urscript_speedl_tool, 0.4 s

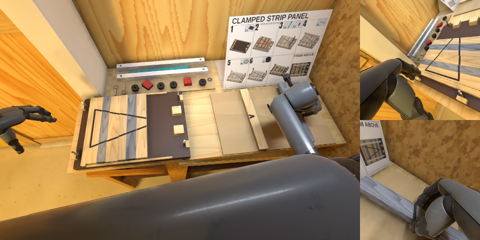R 484 619 366, 4 99 15, 99 -6 12, 29, tips 17 23 123, 25 68 125, 6 69 124, -14 68 121. L -443 486 201, 0 100 1, -44 1 -90, 96, tips 17 13 122, 29 -106 123, 6 -107 125, -18 -107 121. Base. Head -12 63. Camera 675, 0 89 45, 100 0 0

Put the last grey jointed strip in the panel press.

speedl(in_tool([0.028, -0.140, -0.164, 0.11, 0.06, -0.79]), a=5) # right
rq_move(217) # right
set_thumb([0.000, 0.000, 0.000]) # right
set_index([0.000, 0.000, 0.000]) # right
set_middle([0.000, 0.000, 0.000]) # right
set_ring([0.000, 0.000, 0.000]) # right
speedl(in_tool([0.000, 0.000, 0.000, 0.00, 0.00, 0.00]), a=5) # left
rq_move(0) # left
set_thumb([0.000, 0.000, 0.000]) # left
set_index([0.000, 0.000, 0.000]) # left
set_middle([0.000, 0.000, 0.000]) # left
set_ring([0.000, 0.000, 0.000]) # left
set_base([0.000, 0.000, 0.000])
set_head([0.00, 0.00])
